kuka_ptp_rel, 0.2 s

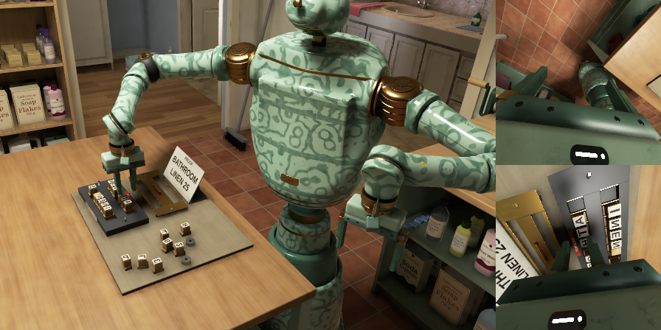R joints 73 72 -83 105 106 -92 -4, 424 -396 79, 0 0 -100, 91 -41 0, 32. L joints 77 70 -71 121 123 -116 89, 395 322 182, 0 0 -100, 0 -100 0, 110. Torso joints 348. Base. Camera 1166 506 799, -73 -47 -49, -56 83 4

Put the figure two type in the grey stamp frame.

R: PTP_REL {A1 1.27, A2 -6.85, A3 -0.69, A4 0.92, A5 -0.56, A6 -2.98, A7 10.60}
